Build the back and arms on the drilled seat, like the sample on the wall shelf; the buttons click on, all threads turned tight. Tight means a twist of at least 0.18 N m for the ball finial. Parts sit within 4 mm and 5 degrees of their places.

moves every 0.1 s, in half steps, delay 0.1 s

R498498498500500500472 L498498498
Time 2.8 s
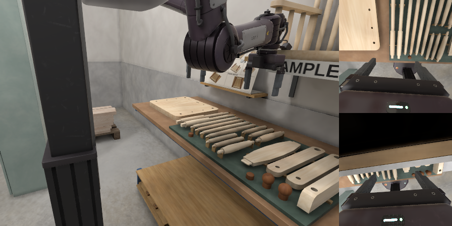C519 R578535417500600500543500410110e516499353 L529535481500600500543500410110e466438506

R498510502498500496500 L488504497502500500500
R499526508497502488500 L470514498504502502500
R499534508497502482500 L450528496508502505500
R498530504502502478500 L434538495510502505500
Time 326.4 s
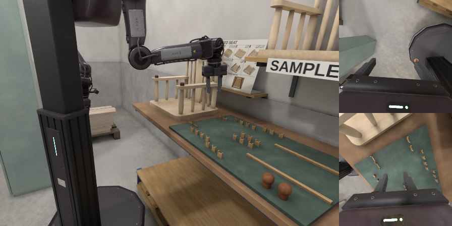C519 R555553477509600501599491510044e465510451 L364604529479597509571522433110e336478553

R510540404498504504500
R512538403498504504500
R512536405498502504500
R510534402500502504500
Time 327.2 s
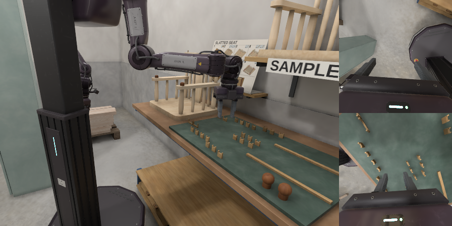C519 R559570435502600500600498507044e472509444 L364604529479597509571522433110e336478553

R504514450500502502500
R500506470
R499500488500500500500
R498498498
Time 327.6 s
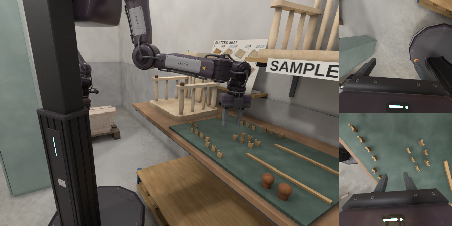C519 R560573426500600500600500505044e475508442 L364604529479597509571522433110e336478553

hold
hold
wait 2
R498500500
hold
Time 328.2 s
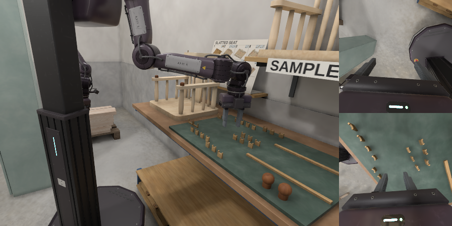C519 R560573426500600500600500506044e475508442 L364604529479597509571522433110e336478553

hold
hold
B499496495
B497485483
B494471467
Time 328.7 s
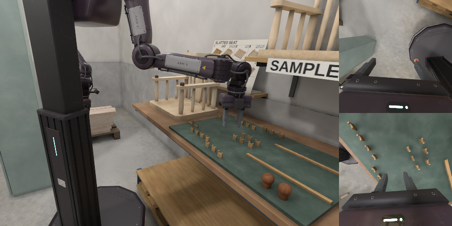C519 R561572422501600500600499503044e476508438 L367605529480598509569521431110e340478553

B492460454
B490453446
B489452445
B490456450
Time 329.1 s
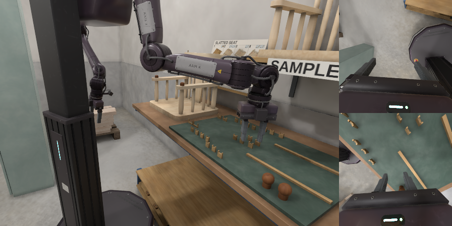C519 R570573384500600500599500488044e488508415 L395604520481597513558522421110e370478549

B493466460
B496479474
hold
hold
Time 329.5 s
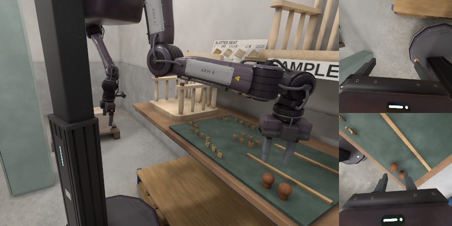C519 R571573363500600500598500479044e491509402 L408604514482597515551522417110e386478545

hold
R500500498
hold
hold
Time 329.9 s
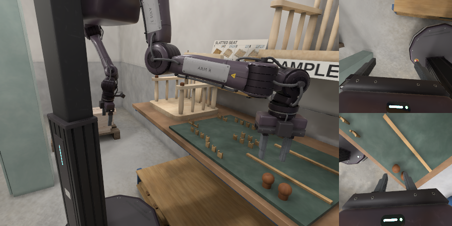C519 R571573366500600500598500480044e492508402 L407604515482597514551521417110e386478545

hold
hold
hold
hold
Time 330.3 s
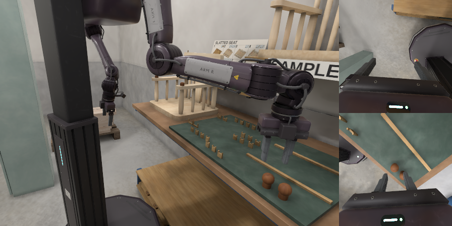C519 R571573365500600500598500480044e492508402 L407604514482597514551522417110e386478545

R496514500
R496530500
R494534500
R496526500
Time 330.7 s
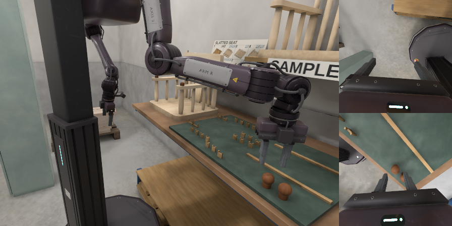C519 R571578365500600500598500480044e491508400 L407604514482597514551522417110e386478545

R498514502
L498500500
hold
hold
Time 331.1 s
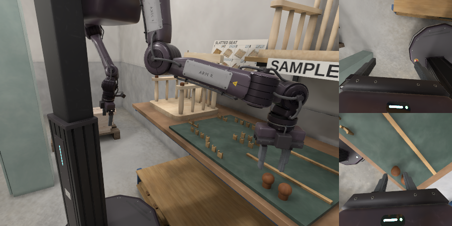C519 R571580365500600500598500480044e491508399 L407604515482597514551522417110e386478545

R496498498
hold
hold
hold
R500516500
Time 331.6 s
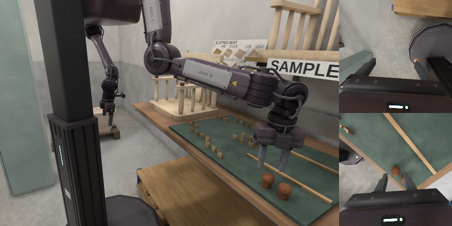C519 R570580365500600500598500480044e491508399 L407604514482597514551522417110e386478545

R502534502
R500540500
R500538500
R498536500
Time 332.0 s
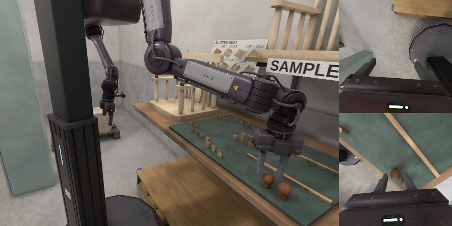C519 R571587365500600500598500480044e492507396 L407604514482597514551522417110e386478545

R498530500
R498516500
hold
hold
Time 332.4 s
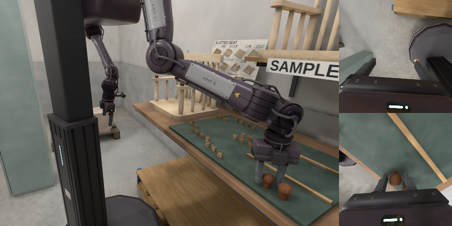C519 R571593366500600500598500480044e493507394 L407604514482597514551522417110e386478545

hold
R498498500500500500460
R498498500500500500460
R498498500500500500460
R498498500500500500462
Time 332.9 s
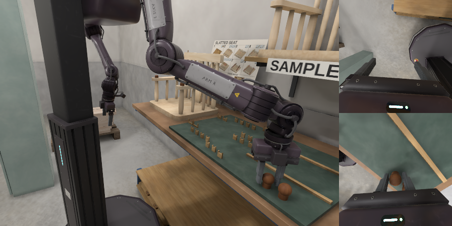C519 R571593366500600500598500480031e493507394 L407604514482597514551522417110e386478545

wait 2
R498496500
R498478500
R498456502
R497446510
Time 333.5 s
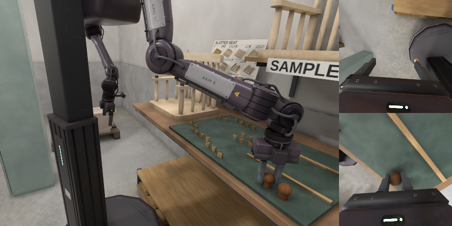C519 R571589366500600500598500480030e492507396 L407604514482597514551522417110e386478545

R494446520498498500500
R491458537498496500500
R489468557496494500500
R486476577494492500500
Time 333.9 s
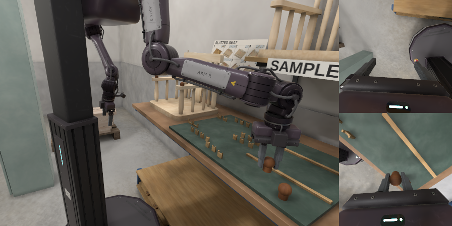C519 R570579372500600498598499482030e487509401 L407604514482597514551522417110e386478545

R483478593494490500500
R482480601494490498500
R482480601494490498500
R480480601494492498500
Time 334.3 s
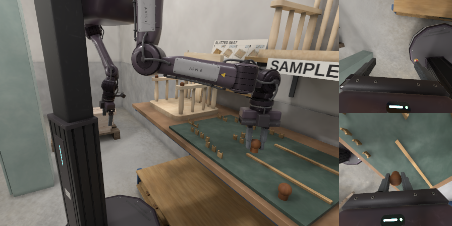C519 R567575393502600493599497489030e477509403 L407604515482597514551522417110e386478545

R482478601494490498500
R484478601494490500500
R486476601494490500500
R488474599496490498500
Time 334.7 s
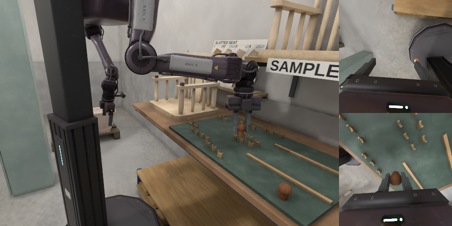C519 R563570415504599488600496496030e476508399 L407604514482597514551522417110e386478545

R488470599496492498500
R492464600498492496500
R496462600498490496500
R498458598500490498500
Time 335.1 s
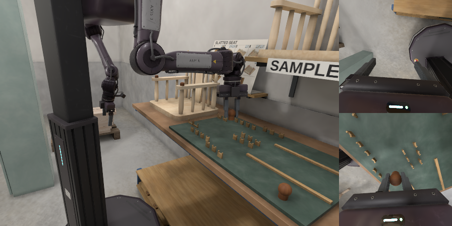C519 R562563438507599485600493503030e482509399 L407604515482597514551522417110e386478545

R501454594502492498500
R505450593502492498500
R507446593504492498500
R511442591506492496500
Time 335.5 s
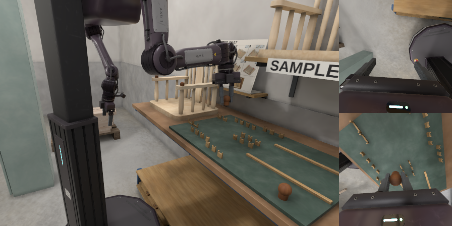C519 R563553459510599486599491510030e491509409 L407604515482597514551522417110e386478545

R513440587506492496500
R515436585506494496500
R517434584508494499500
R522430580510492499500
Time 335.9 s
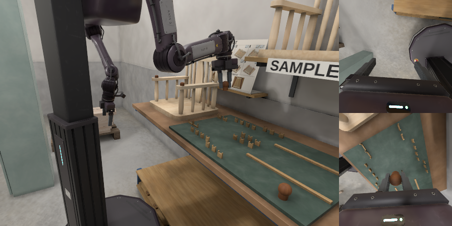C519 R566539479513599491598488515030e500507422 L407604515482597514551521417110e386478545

R524428578510492497500
R522428576510494497500
R522426576512494499500
R522426576510492501500
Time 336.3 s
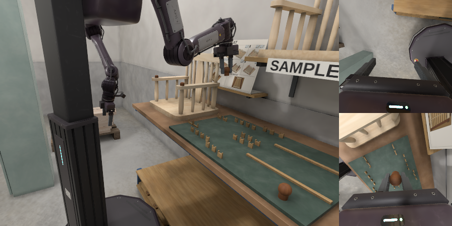C519 R571524497515599500597486519030e507500436 L407604515482597514551521417110e386478545

R522428578510490501500
R520428580510490501500
R516430581508488501500
R509432583506486502500
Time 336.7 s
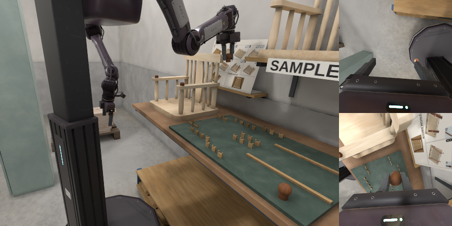C519 R576508515513599507596485525030e515489451 L407604515482597514551521417110e386478545

R504436581504484504500
R496448574500482506500
R489462565496480506500
R479474559493478507500
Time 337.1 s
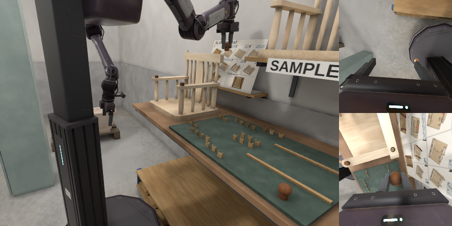C519 R577496532508599509592489537030e520473463 L407604515482597514551521417110e386478545

R474484552491476507500
R477494542489480507500
R479502532492484505500
R487514517496488504500
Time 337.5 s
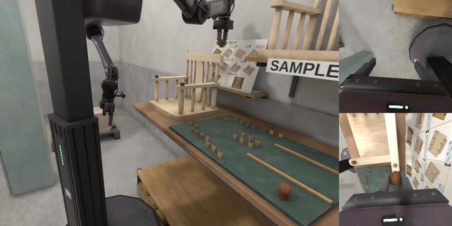C519 R572494544502600502585498552030e522458470 L407604515482597514551521417110e386478545

R494522506498494502500
R498516498
hold
hold
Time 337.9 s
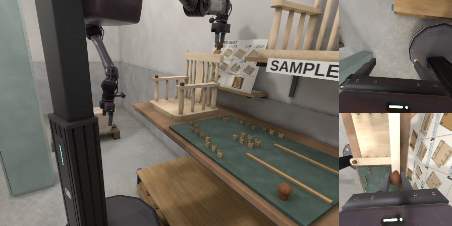C519 R571497547500600500583500556030e523456470 L407604515482597514551521417110e386478545

hold
hold
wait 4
R499498490
hold
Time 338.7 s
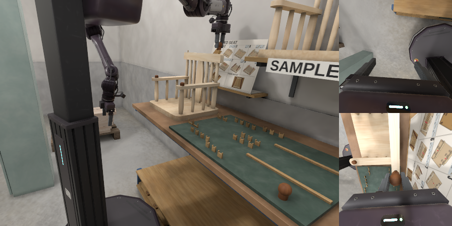C519 R571497546500600500583500556030e523456470 L407604515482597514551521417110e386478545

R499498492
hold
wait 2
R498502494
R498506494
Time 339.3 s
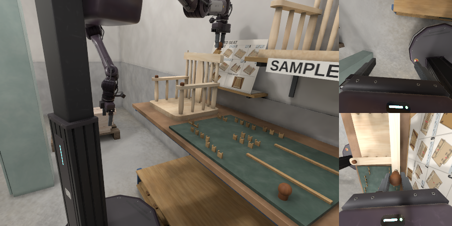C519 R571497546500600500583500556030e523457470 L407604515482597514551521417110e386478545

R500510494
R500510496
R498510496
R498508494
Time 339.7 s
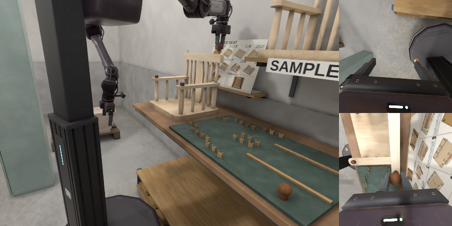C519 R571500546500600500583500556030e523457470 L407604515482597514551521417110e386478545

R498510494
R498508494
R496508494
hold
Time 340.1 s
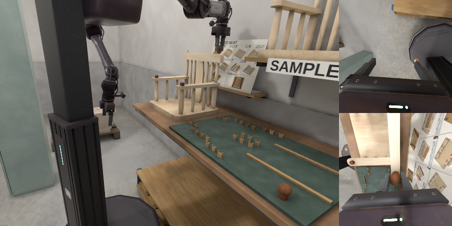C519 R571502546500600500583500555030e523458470 L407604515482597514551521417110e386478545

hold
R498502496
hold
hold
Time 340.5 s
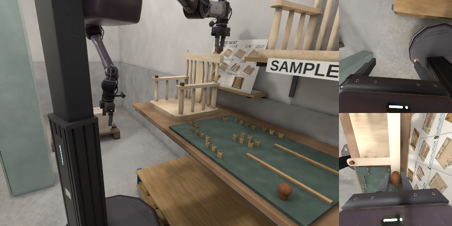C519 R571502546500600500583500555030e523457470 L407604515482597514551521417110e386478545

R498502494500500502512
hold
hold
hold
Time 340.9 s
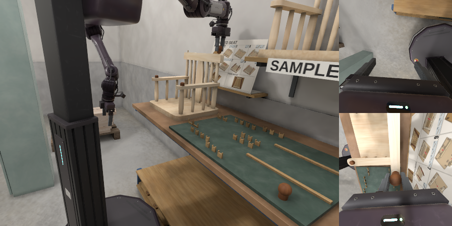C519 R571502546500600500583500555030e523457470 L407604515482597514551521417110e386478545

hold
hold
R496498494500496500500
R496498494500462500500
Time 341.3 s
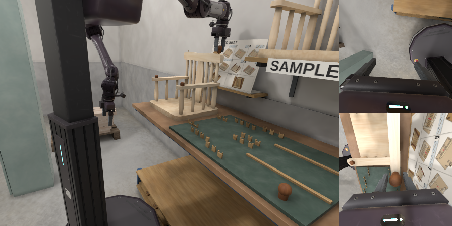C519 R571503546500600500583500556042e523457470 L407604515482597514551521417110e386478545

R498500494502424500500
R498500494502406500500
R498500494500402500500
R498500494500402500500e514456501
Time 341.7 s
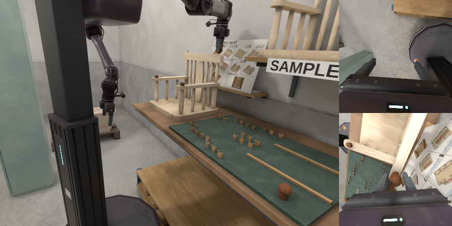C519 R571503546500600500540500592042e526451470 L407604515482597514551521417110e386478545

R499500492502402500500e510470501
R497500492502402500500e504486502
R496498494500404500500e500490500
R494500494500404500500e498496502
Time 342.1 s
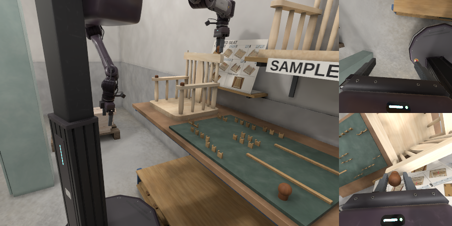C519 R572504546500600500467500594042e527447470 L407604515482597514551521417110e386478545

R496500494502402500500e500498500
R496502494502402500500e502492500
R497500492500406498500e502488502
R497498492500438498500e502490500
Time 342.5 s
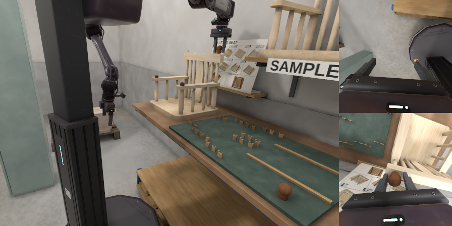C519 R571504546500600500412500548042e527447470 L407604515482597514551521417110e386478545

Re500494502
hold
hold
hold
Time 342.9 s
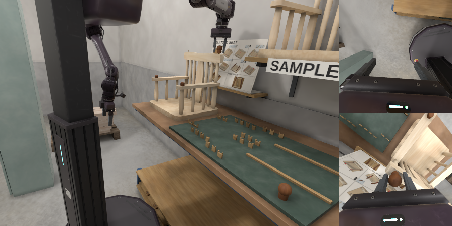C519 R571504546500600500405500531042e527447470 L407604515482597514551521417110e386478545

hold
R497498492
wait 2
R497498492500500500460
R497498492500500500460
R497498492500500500460
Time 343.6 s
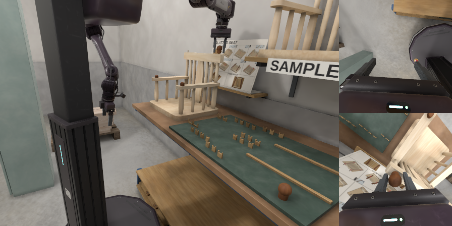C519 R571504546500600500405500531042e527447470 L407604515482597514551521417110e386478545

hold
R496498494500500500490
R496498494500500500490
R495498492500520500490
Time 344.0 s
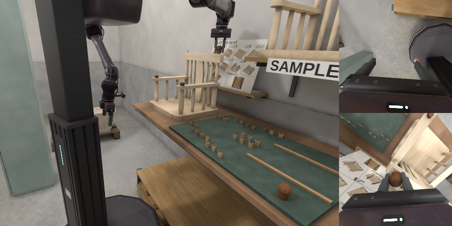C519 R572504546500600500405500531031e527446470 L407604515482597514551521417110e386478545

R495498492500560500500
R496498494500592500500e488532501
R496498494500604500500
R494498494502606500500
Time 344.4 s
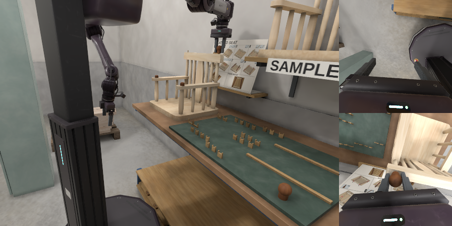C519 R572504546500600500439500580031e525454470 L407604515482597514551521417110e386478545

R494498494502606500500
R496498494500604500500
R496498496500604500500
R496498494500604500500
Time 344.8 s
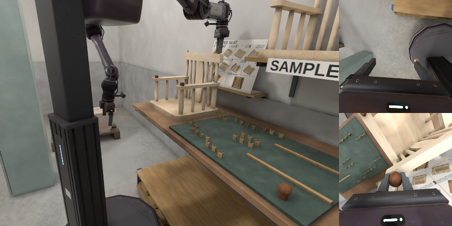C519 R571504546500600500515500599031e522459470 L407604515482597514551521417110e386478545

R498498494500604500500
R498498494500604500500
R498498494500606500500
R498498494500606500500
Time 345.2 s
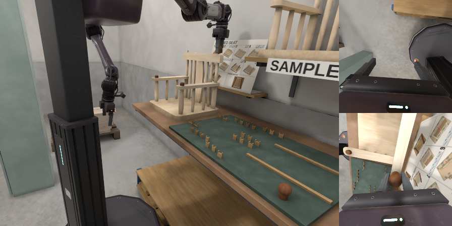C519 R571504546500600500582500558031e520460470 L407604515482597514551521417110e386478545

R498498496500604500500e495462518
R496498496500604500500
R496498494500606500500
R498498494500604502500
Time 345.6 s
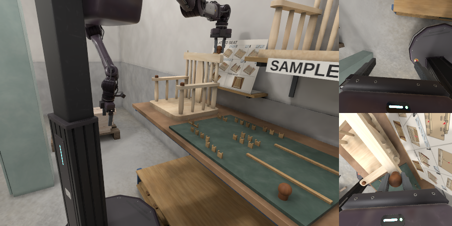C519 R571504546500600500598500481031e519454474 L407604515482597514551521417110e386478545

R499498492500604502500
R497498492500604500500e500476506
R497498492502604500500e500492502
R497498492502606500500e502498500
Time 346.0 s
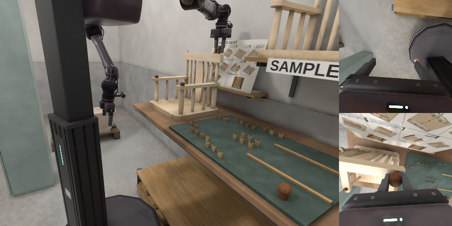C519 R571504546500600500556500417031e518448475 L407604515482597514551521417110e386478545

R496498494502606502500e502498498
R496498494502606502500e504500498
R498498494502606500500e502494500
R498498494500606500500e502498498
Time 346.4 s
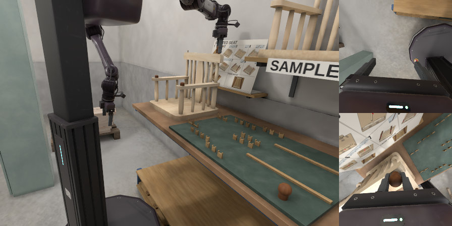C519 R571504546500600500479500402031e518448475 L407604515482597514551521417110e386478545

R498498494500606500500e502498498
R499498492502606500500e502496500
R497498492502604500500e500492502
R497498492500604500500e500496500
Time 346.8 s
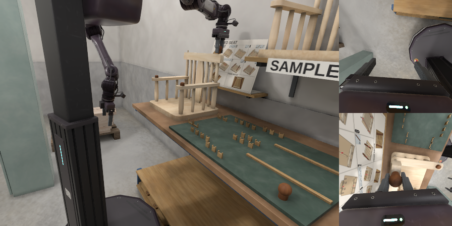C519 R571505546500600500415500447031e518448475 L407604515482597514551521417110e386478545

R497498492500606500500e502496500
R499498492500606500500e500492500
R497498492500606500500e502494500
R497498492500606500500e502500498
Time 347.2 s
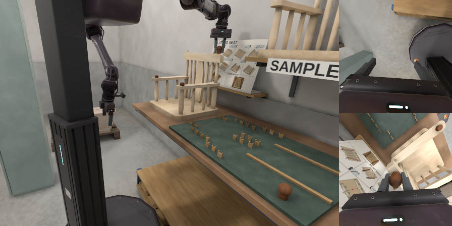C519 R571505546500600500403500524031e518448475 L407604515482597514551521417110e386478545

R497498492500606500500e502492500
R497498492500586500500e502486502
R497498492500544500500e502494500
Re502494500
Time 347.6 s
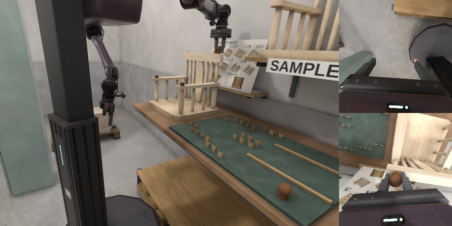C519 R571505546500600500432500574031e518447476 L407604515482597514551521417110e386478545

hold
hold
R497498492500500500511
hold
